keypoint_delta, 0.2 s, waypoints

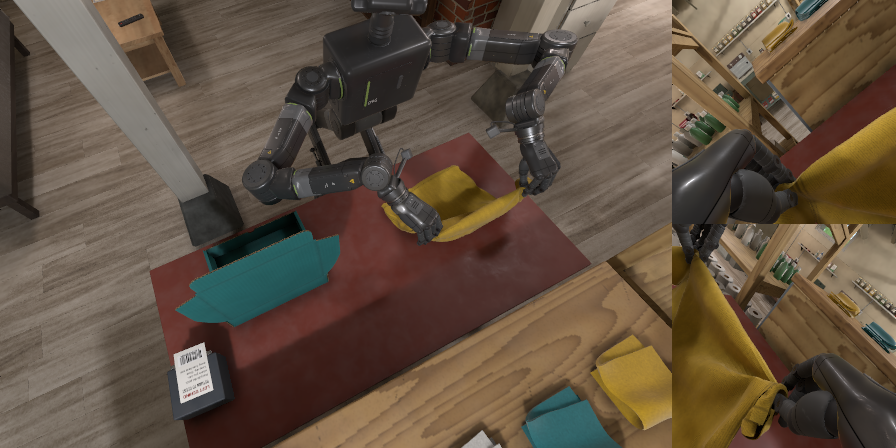R 193 803 411, 19 97 -14, 79 -23 -57, 0, tips 24 57 119, 21 72 125, 6 42 122, -12 55 122, -27 57 110. L 480 787 520, 8 97 -21, -35 23 91, 0, tips 14 -37 125, 22 -50 126, 2 -49 127, -12 -47 122, -27 -49 110. Base. Camera 932, -4 88 48, 100 5 0

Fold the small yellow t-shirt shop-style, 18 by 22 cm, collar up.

R514520473497500502497501501t496519488i499484496m499495497r500500500l500500500 L515523470498500502498500502t506461480i497521490m504513493r500500500l500500500 B500500500
